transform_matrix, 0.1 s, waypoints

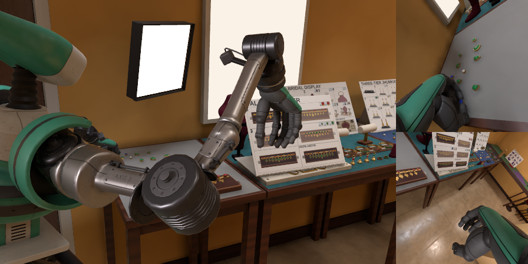R 419 -442 338, -19 0 -98, 98 0 -19, 36, tips 15 21 124, 21 72 125, 4 72 125, -12 73 122, -27 75 109. L 503 397 -3, 7 1 -100, -99 -11 -7, 2, tips 17 -33 107, 18 -57 109, 6 -44 74, -10 -40 66, -21 -39 60. Base. Camera -219 -862 600, 67 67 -31, 71 -70 2
right matrix: -0.005 0.982 -0.187 0.419 1.000 0.005 -0.003 -0.442 -0.002 -0.187 -0.982 0.338; gripper: 0.036; thumb: 0.015 0.021 0.124; index: 0.021 0.072 0.125; middle: 0.004 0.072 0.125; ring: -0.012 0.073 0.122; little: -0.027 0.075 0.109
left matrix: 0.106 -0.992 0.070 0.503 -0.994 -0.105 0.009 0.397 -0.001 -0.070 -0.998 -0.003; gripper: 0.002; thumb: 0.017 -0.033 0.107; index: 0.018 -0.057 0.109; middle: 0.006 -0.044 0.074; ring: -0.010 -0.040 0.066; little: -0.021 -0.039 0.060
base: 0.000 0.000 0.000

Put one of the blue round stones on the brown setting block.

right matrix: -0.005 0.983 -0.182 0.419 1.000 0.004 -0.004 -0.442 -0.004 -0.182 -0.983 0.338; gripper: 0.037; thumb: 0.015 0.020 0.124; index: 0.021 0.073 0.125; little: -0.028 0.075 0.109
left gripper: 0.000; thumb: 0.018 -0.036 0.105; index: 0.019 -0.054 0.106; middle: 0.006 -0.044 0.072; ring: -0.010 -0.040 0.063; little: -0.020 -0.039 0.057
base: 0.000 0.000 -0.001
